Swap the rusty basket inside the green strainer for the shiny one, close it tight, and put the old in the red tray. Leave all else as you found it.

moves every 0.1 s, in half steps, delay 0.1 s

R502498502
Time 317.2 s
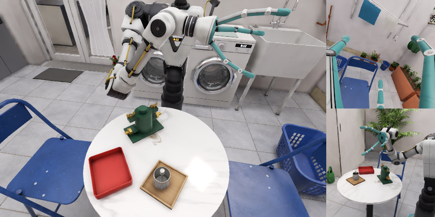C541 R572534373593507465465501406175t500404700i583548700m417548700e452599407

R500498502510502503500t500506500i495497500m505497500
R494496501525502507500t500512500i490494500m510494500
R486496500548506513500t500512500i490494500m510494500
R474498499566510519500t500511500i491495500m509495500
R462504502579518521500t500511500i490495500m510495500
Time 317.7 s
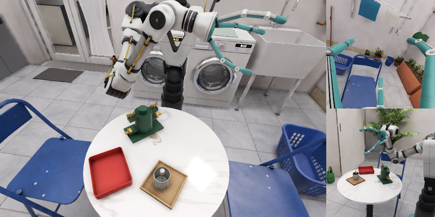C541 R571534372592516465463515408153t500417700i572541700m428541700e452596404

R454510505583522523500t500511500i491495500m509495500e505418455
R447518508581528525500t500511500i491495500m509495500e502424462
R441522509579532525500t500511500i491494500m509494500e498430468
R435528513573536526500t500511500i491494500m509494500e483432474
R431534516569540526500t500511500i490494500m510494500e450422482
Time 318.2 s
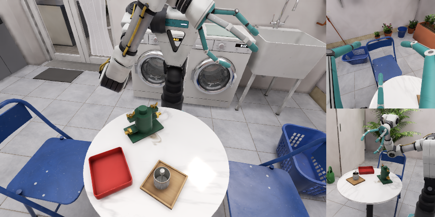C541 R559540374581550469443555438117t500436700i557533700m443533700e453580396

R427540516565542527500t500511500i490495500m510495500e416408489
R423544517561544527500t500511500i490495500m510495500e393396498
R420550519559546528500t500512500i490494500m510494500e390400508
R418552519555546526500t500512500i490494500m510494500e397408518
R418556519551548526500t500512500i490494500m510494500e408422524
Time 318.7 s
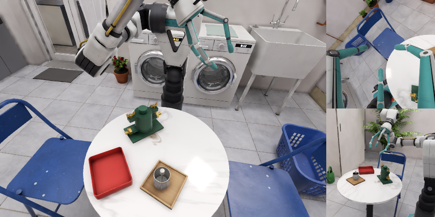C541 R542551378561575476421560487080t500455700i541524700m459524700e438561394

R418560521545550527500t500512500i489494500m511494500e417430529
R416564521541550528500t500506500i489494500m511494500e429446530
R416568523539550528500t500505500i495497500m505497500e431448534
R414570524535550528500t500503499i498499499m502499499e438456535
R414572524534552530500t500511498i489494497m511494497e438450537
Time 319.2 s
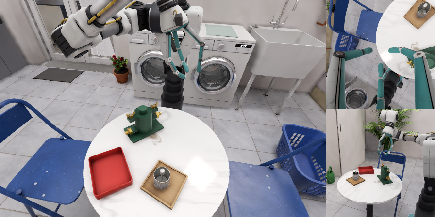C541 R522565383539591485416542534050t500469700i527516700m473516700e421547399

R414576526530552531500t500501500i498499500m502499500e447466534
R416578523526552531500e448464536
R416582523521550530500t500495501e454474535
R416582523519550530500i502501500e459484533
R424576523517544528500e469492526
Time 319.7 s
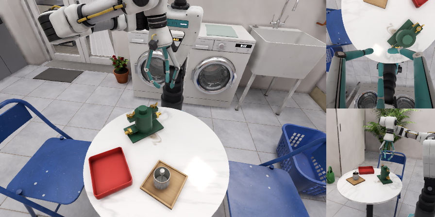C541 R502582388515599494429515569045t500471700i525515700m475514700e410538407

R438566517513538525500m499500500e476488521
R459546513508526519500e480482516
R479524508
hold
hold
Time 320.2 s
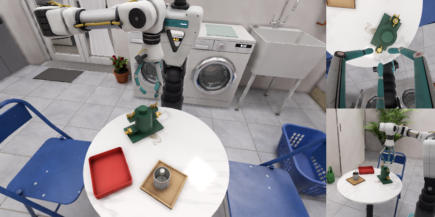C541 R490594392500600500445500584046t500471700i525515699m475515700e405535411

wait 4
R504496502
hold
hold
R504498502
hold
hold
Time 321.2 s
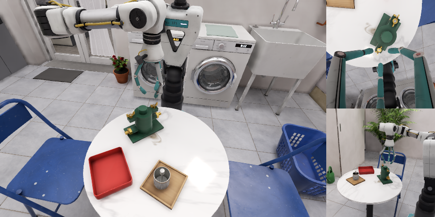C541 R491593392500600500445500584046t500471700i525515699m475515700e406535410

hold
R506506517
R512520531
R512554535
R511582527
R506596517
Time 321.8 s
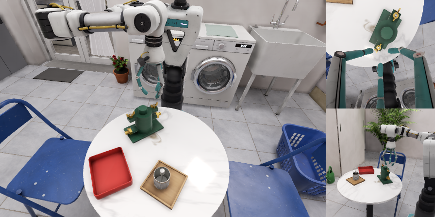C541 R492599396500600500445500584046t500471700i525515699m474515700e406536410

R504586514
R506556534
R502528554
R476508555
R446500536
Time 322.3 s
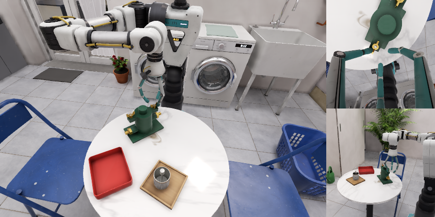C541 R492612402500600500445500584048t500468700i525515699m474515700e405546411

R435496493t500504499e436496561
R447496458t500505499e455494545
R490496433500500500500
R533498434
R567498470
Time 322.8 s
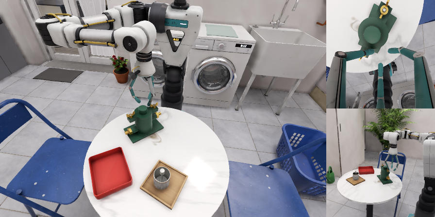C541 R483612398500600500445500583043t500475699i525515699m474515700e397545419

R574498514t500496501
R548498555t500495501
R508496576t500496501
R462496559
R432496526
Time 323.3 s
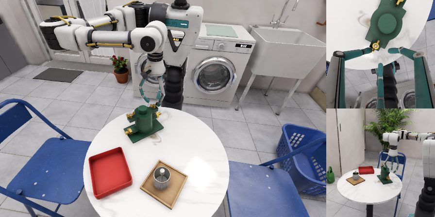C541 R492612403500600500445500583049t500467700i525515699m474515700e405545410

R437498477t500504499
R462498444t500505499
R508498431t500503499e514494484
R550498444
R571498490
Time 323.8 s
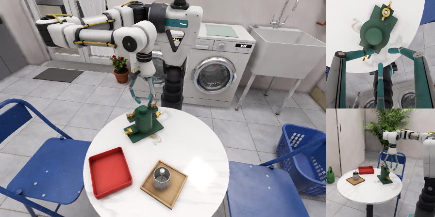C541 R484612397501600500445500583044t500474698i525515699m474515700e397546418

R568498533t500496501
R529498565t500496501
R488498574t500497501
R447498546
R430498508t500503500
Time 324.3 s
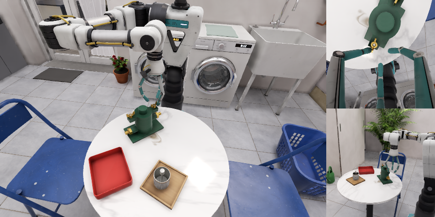C541 R491612403500600499445501583049t500466700i525515699m474515700e405545411

R445498462t500505499
R479498434t500506499
R527498435
R564498459e555494448
R573498508t500496501
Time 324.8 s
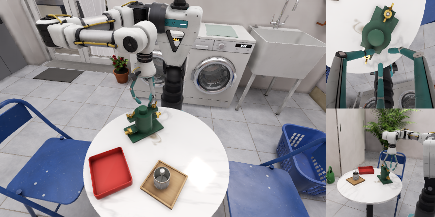C541 R485612396501600500445500583043t500475699i525515699m474515700e398546417

R558496548t500495501
R512496571t500496501
R469496568t500499500
R437498529
R430498488t500504499
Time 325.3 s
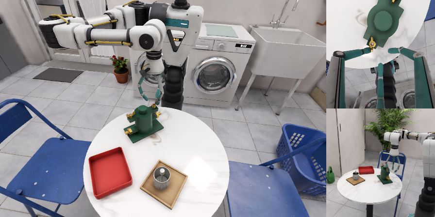C541 R490611404500600499445501583049t500466700i525515699m474515700e404545412

R460498448t500505499
R498498430t500504499
R541498449
R564498481
R555498504t500496501
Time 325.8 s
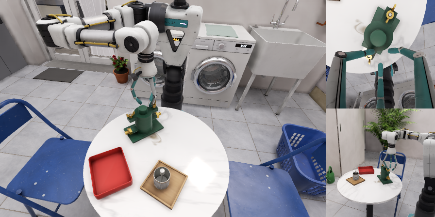C541 R486611396500600500445500583043t500475698i525515699m474515700e399545416

R535498506t500495501
R517500494
R512502483
R508504481
Rt500501500
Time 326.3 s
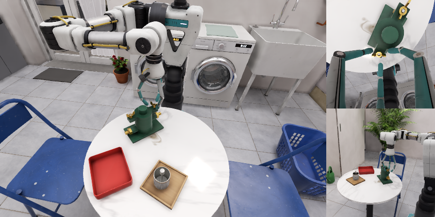C541 R492612394500600500445500584047t500470699i525515699m474515700e406545410

hold
R502498502
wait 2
Rt500505500i496498500m505498500
hold
Rt500505500i496498500m504498500
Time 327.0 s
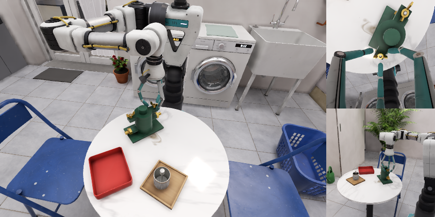C541 R493612393500600500445500583044t500472699i525514699m475514700e406546410

Rt500505500i496497500m504497500
Rt500505500m504497500
Rt500505500i496498500m504497500
Rt500505500i496498500m504498500
Rt500505500i496498500m504498500
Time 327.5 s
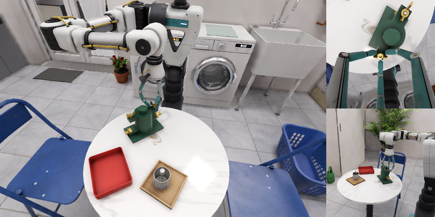C541 R492612393500600500445500583027t500481699i518510699m483510699e406546410

Rt500505500i496498500m504498500
Rt500505500i496498500m504498500
Rt500505500i496498500m504498500
Rt500506500i496498500m501500500
Rt500504498i497498499m504497498
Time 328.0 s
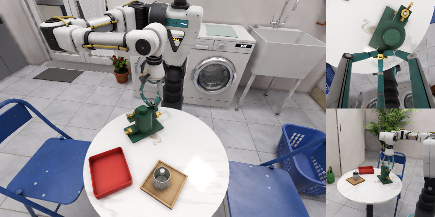C541 R492612393500600500445500583016t500487700i513507699m488507700e406546410

Rt500509496i491495496m511493495
Rt500514494i485492493m517489492
Rt500513495i487494495m515491494
R502496502500476500500t500511496i490496496m513492495
R502496502500434500500t500512496i488495496m514490495e496494502
R502496502500394500500t500513496i486493495m516489494
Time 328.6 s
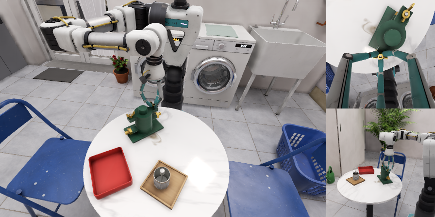C541 R492612393500600500440500580012t500488699i510506698m489507699e406546410

R502496504500372500500t500514495i486492494m517488493
R502496504500364500500
R502496504500362500500i487492494
R502496504500362500500
R502496504500362500500e496496504
